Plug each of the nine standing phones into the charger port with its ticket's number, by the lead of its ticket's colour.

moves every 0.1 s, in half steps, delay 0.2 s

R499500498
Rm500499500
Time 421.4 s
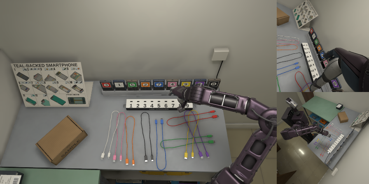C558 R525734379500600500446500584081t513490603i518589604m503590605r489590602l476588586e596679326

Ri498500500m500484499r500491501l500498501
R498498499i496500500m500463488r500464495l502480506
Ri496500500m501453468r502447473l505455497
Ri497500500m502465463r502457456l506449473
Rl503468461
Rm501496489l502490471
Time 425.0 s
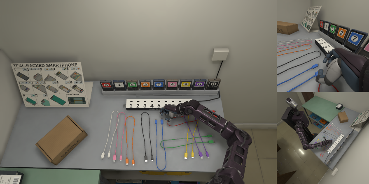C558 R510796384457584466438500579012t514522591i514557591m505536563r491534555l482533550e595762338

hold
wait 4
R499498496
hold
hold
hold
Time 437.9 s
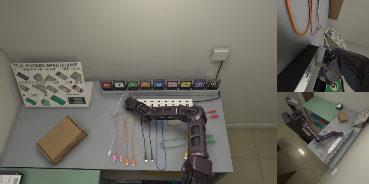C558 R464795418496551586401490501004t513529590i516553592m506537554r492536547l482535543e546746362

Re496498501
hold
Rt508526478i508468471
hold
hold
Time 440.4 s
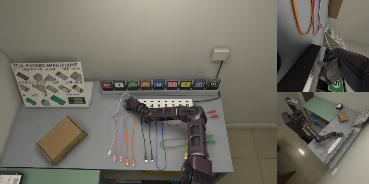C558 R464797418496550587401487503005t512531588i514559592m506537553r492536547l482535543e547746362

R494476502505500488500m500499506r500499503l500498504
R496484501t501497501i500497499m500499506r500498505l500499503
Rt501498501m500500504r500499504l500500502
Rm500500503r500499504l500501503
Rr500500502
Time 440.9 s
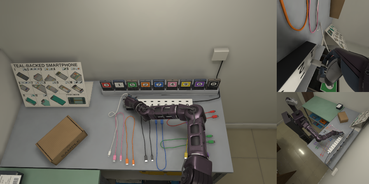C558 R463792419500547588400495503008t513525590i514555592m506536560r492534552l482533546e546744363

Rr500500501l500500501
R499498496t501505500i501495500r500500501l501499502
R498498494
R498498492i501495500
R498498494i500495500
Ri500495500
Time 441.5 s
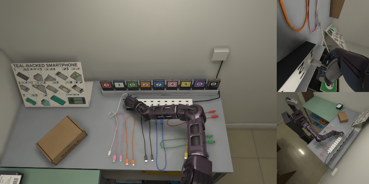C558 R463792419500547588400495503004t514527591i515552591m506536562r492534556l482533550e545744363

Rt500496500i501495500
Rt500501499i500498499
R501502498t501507496i501495496m500500498r500500498l500500498
R504506499t501512494i502492494m500500497
R502510499t501510495r500500497
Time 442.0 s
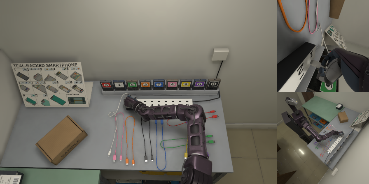C558 R463792418500547588400495503002t515527591i516546592m506536562r492534556l482533550e545744363

R502514499t501511495i500490495m500500497l501500498
R502522501t501510496i498491496m500500497r500500498
R505526503t501511495r500500498l501500498
R505526503i499490495m500500497r500500498l500500498
Rt503511494i502489494r500500498l500500498
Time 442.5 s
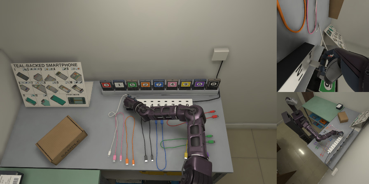C558 R463791418499547588400494502000t515531589i520544589m506536558r492534553l483533548e545745363

Rm500500497r500500498l500500498
R501520502
Rm500501498r500501498l500501499
hold
hold
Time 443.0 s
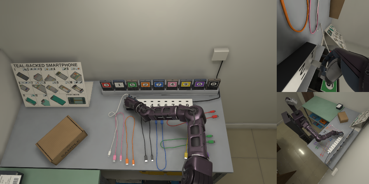C558 R463792418499547588400494503000t513532589i516545590m506536554r492533550l483533544e545745362

R501504498
R501494498r499501499l500501499
hold
R501494498
hold
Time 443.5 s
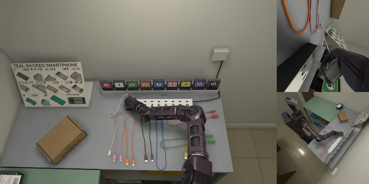C558 R463793418500548588400495502000t513532589i516545590m506537553r492535548l482534544e545745362

hold
hold
R501500498
R501502496
R501506498
R500510500
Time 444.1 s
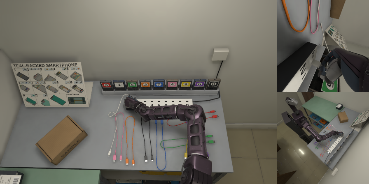C558 R463793418500547588400495503000t514532589i516544590m506537553r491535547l482535543e546744363

R500512500
R500514500
R500518500
hold
R500518500499500498500
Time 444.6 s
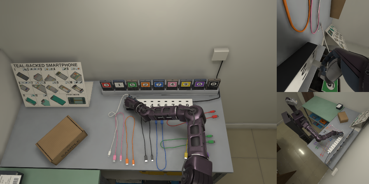C558 R463793419500547588400494503000t514532589i516544590m506537553r491535547l482535543e545745362

hold
hold
R499506498
R499496498
R499494498
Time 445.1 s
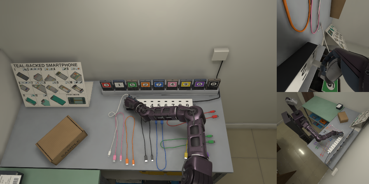C558 R463793419500546589400494503000t514533588i516544590m506537553r491535547l482535543e545746362

hold
Rt502509496i502490495r500501499
Rt502507497i502492496
Rt502508497
Rt502507497i502493496m500500501r500500501
Rt501501499i500500499m500499504r500499503l500500501
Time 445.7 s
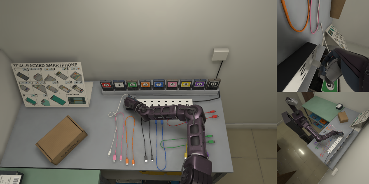C558 R463793419500547588400495503000t514532589i516544591m506537553r491536547l482535543e545745362

R499498498t501494501i499508500m500499508r500498507l501498505
Rt500491502i498511501m500500505r500499505l501498506
R499500498t500491502i499510501m500500503
Rt500496500m500500502r500500502l500500503
Ri500501500m500500503
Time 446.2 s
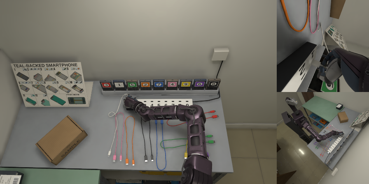C558 R463793419500547588400495503004t515527590i515551591m506536559r492534553l483533547e545745362

Rr500500502
Rr500500501
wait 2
R501490483
R500482465498500501500
R499470435488500502500
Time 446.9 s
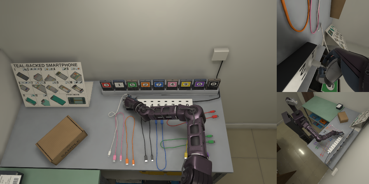C558 R463793419500547588400495503010t515523590i515555592m506537562r492534555l482533550e545745362

R499462415473502502500
R498458398457502503500
R492462392447504504500
R480482395439504504500
R467502399437504505500
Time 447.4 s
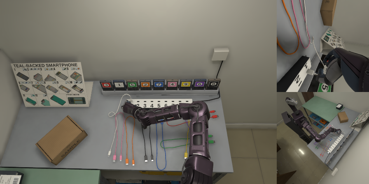C558 R463786400500563577400494505010t515523590i515555592m506537562r492534555l482533550e549737363

R456516403435504505500
R452520406437504505500
R452522406437502505500
R452524406437504505500
R453524408439504506500
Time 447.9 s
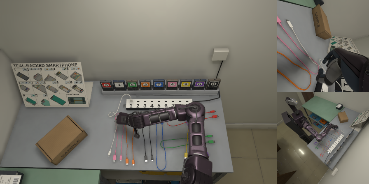C558 R454788375499594535401494512010t515523590i515555592m506537562r492534555l482533550e545740364

R453524408439504506500
R453524408437504505500
R455524407439504504500
R458532417445504504500
R466540431456502505500
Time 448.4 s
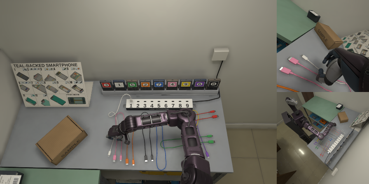C558 R442795351495598483402498517010t515523590i515555592m506537562r492534555l482533550e535751361

R480544456471502502500
R491542478486500502500
R498526492496500501500
R501512498
hold
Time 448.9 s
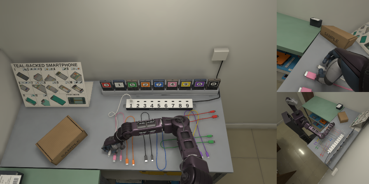C558 R436804339492590457402500519010t515523590i515555592m506537562r492534555l482533550e529761357

hold
hold
R495506512
R491514526502502499500
R489524526
R493530517
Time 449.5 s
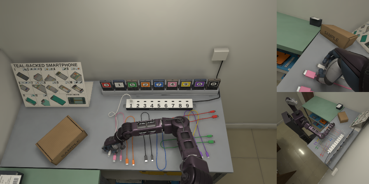C558 R436805340492590457402500519010t515523590i515555592m506537562r492534555l482533550e529762357

R496524499
R497514484
R498506480
R499508482
hold
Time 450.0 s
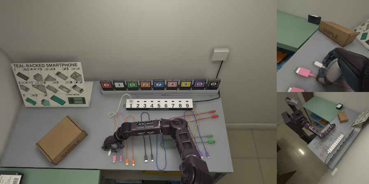C558 R434810342492590457402500520010t515524590i515555591m506537562r492534555l482533550e527765355

hold
R501508496500500500500t500499502
Ri499501501
hold
Rt500504501i500496501
hold
Ri501496501
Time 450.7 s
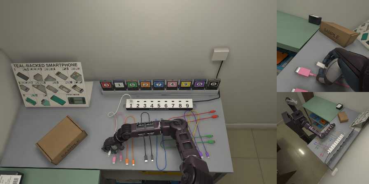C558 R434810340491590458402500520009t515524590i515555591m506537562r492534555l482533550e527765355

Ri500495500
hold
Rt499499499i500498499
Rt500504498i501495498m500500498r500500499l500500498
Rt500507497i501492496m500500497r500500497
R501504498
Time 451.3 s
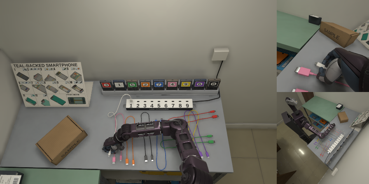C558 R434810340491590457402500520003t515527590i515549591m506537562r492534555l482533550e527765355

R501498498t500508498m500500497l501500498
R501488498t500508497r500500498
R499478498m500500497r500500498l501500498
R499468498t500505498i501494497r500500498l500500498
R501468498t500503499i501496498m500500497r500500498l500500498e501480510
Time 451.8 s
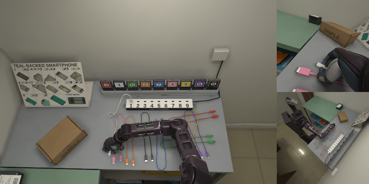C558 R434810340491590457402500520003t515528590i515549591m506537558r492534552l483533547e527765355

R501476498r500501498
R499486498m500501499l500501499
hold
hold
R501500498
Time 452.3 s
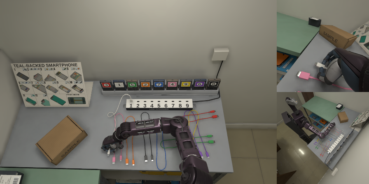C558 R434804340491590458402500520003t515528590i515549591m506537554r492535549l482533545e527762357

R501498498
R502486506506500500500
R503472518513500500500
R508458539525498499500
R511450557537498497500
R515440575549498495500
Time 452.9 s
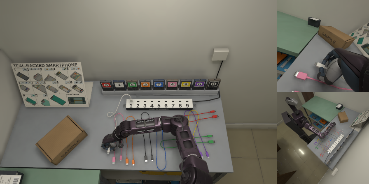C558 R434802342491592461402499520003t515528590i516549591m506538555r492535549l482534544e528760358

R518436585557498495500
R517436591560496496500
R518436593560496496500
R518436593561496496500
R517436591561496496500
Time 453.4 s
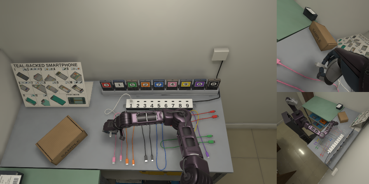C558 R438787364495600504401494516003t515528590i516549591m506538555r492535549l482534544e530751361

R517438591560496496500
R518438593560498496500
R519438590560498496500
R518438593561498496500
R515444598560496496500t501504498i501495498r500501499
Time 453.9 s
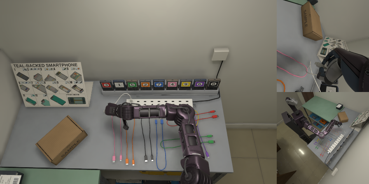C558 R442773386497588547401492510003t515528590i516549591m506538555r492535549l482534544e533744363

R514456607557496495500t501505498i501494498m500500499l500501499
R511476618551496497500t501506498i501493497
R507494624543498497500t500507497m500500498r500501499
R503508618533498498500t500508497i501492496l500500499
R503510604525498499500t500509496
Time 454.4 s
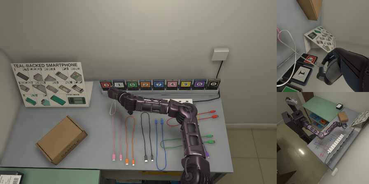C558 R446760413498557582400492503003t515527590i516548592m506538554r492536548l482535544e535741364

R503510577515500500500
R501508550t501508496i502492495
R499506523502500501500
Rt501506498i501494497
Rt501503499i500496498
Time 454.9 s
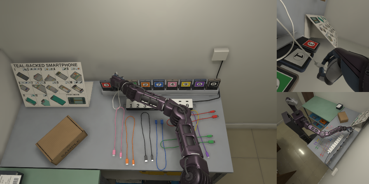C558 R447762436498541591400493501003t515528590i515549592m506538553r492536547l482535543e528744363

Rm500500501r500499500l500500501
Rr500499501
Rm500500502
hold
R501498496
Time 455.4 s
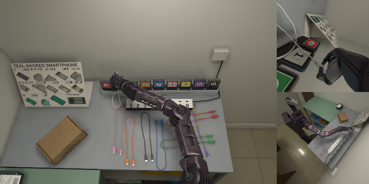C558 R447762438498540591400493501003t515527590i515548592m506538553r492536548l481535544e527744363

hold
R501498496
hold
hold
hold
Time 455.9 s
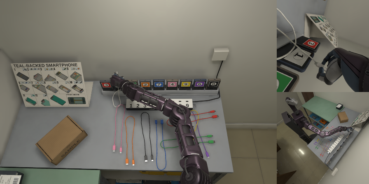C558 R446762437498541591400493501003t515527590i515548592m506538555r492536548l481535544e527745363

R499500498506500498500
R499500496510500499500
R499502496516500499500
R501504496518498499500
R501512498516498497500
R501516498512500498500
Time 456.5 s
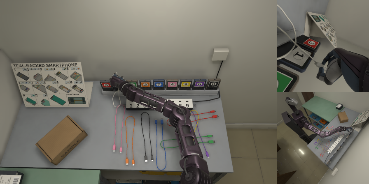C558 R446763437498534594400494500003t515527590i515548592m506538555r492536548l481535544e528746363

R501512496
R501504496502500499500
hold
hold
hold
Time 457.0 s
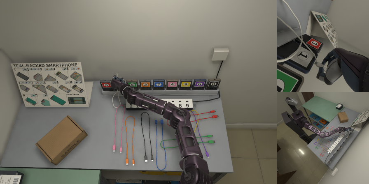C558 R446765437498527596400495499003t515527590i515548592m506538555r492536548l481535544e528749362

R498500501496502495500
R499500502493504490500e487480504
R498502501493502492500
R499502498
R501506498
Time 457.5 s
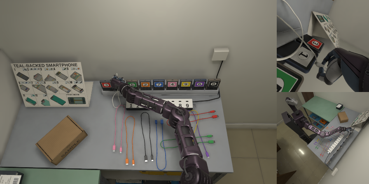C558 R446765438500530595400499501003t515527590i515548592m506538555r492536548l481535544e527748362

R501506498
hold
Rt500505498i501495497
Rm500500499
Rt500506497i501494496r499501499
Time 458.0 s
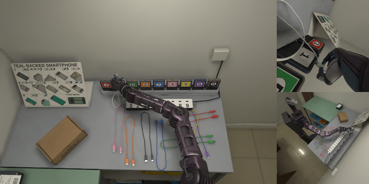C558 R446766438500531595400499501003t515527590i515548592m506538555r492536548l481535544e526747362

Rt501507497i502493496l500500499
Rt502515492i503486491r499500500l501500500
Rt504525483i506477481m500500501r500499501
R502502499501500502500t505530476i506473474m499500500
R504506499500500506500r500500499
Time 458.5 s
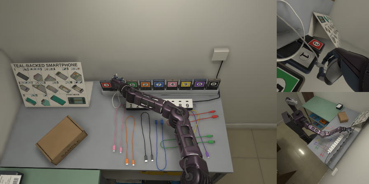C558 R446766438500531595400499501003t515528590i516549591m506538554r491536548l482535543e526747362

R504510499500500508500t506530475i508472473m500500499l500500499
R504512499500500508500i508471471r500501499
R502512499t507527476
R502510499
R500510500500500500500
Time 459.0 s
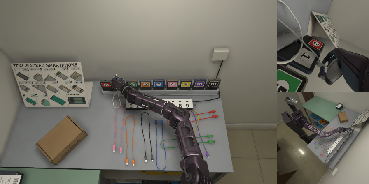C558 R447767438499531595400494501001t513532589i515552592m505538553r491536547l482535543e527748362

hold
Rt508526478i509468470m500500499
R501508502499500502500
R502508501499494511500
R504508501500488519500
R504510501501482516500
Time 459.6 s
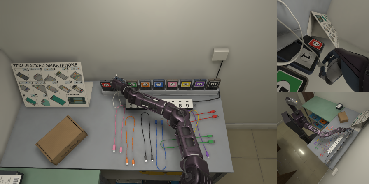C558 R447767437498531595400493500000t513532589i515553592m506538553r491536547l482535543e528749362

R502510501500482508500
R500510500501486502500
hold
R498506499499510498500t507524480i509467469
R496506499499524498500
